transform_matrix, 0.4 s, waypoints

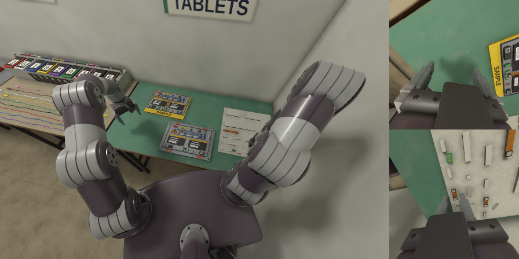R 217 -365 44, 0 0 -100, 90 -43 0, 28. L 546 242 87, 1 0 -100, 50 -87 1, 94. Base. Camera 9 -15 721, 51 -11 -85, -21 -98 0
right matrix: 0.432 0.902 -0.001 0.217 0.902 -0.432 0.004 -0.365 0.003 -0.002 -1.000 0.044; gripper: 0.028
left matrix: 0.868 0.497 0.008 0.546 0.497 -0.868 -0.003 0.242 0.006 0.007 -1.000 0.087; gripper: 0.094
base: 0.000 0.000 0.000

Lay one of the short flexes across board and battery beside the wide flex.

right matrix: 0.432 0.902 -0.001 0.217 0.902 -0.432 0.000 -0.364 -0.001 -0.001 -1.000 0.025
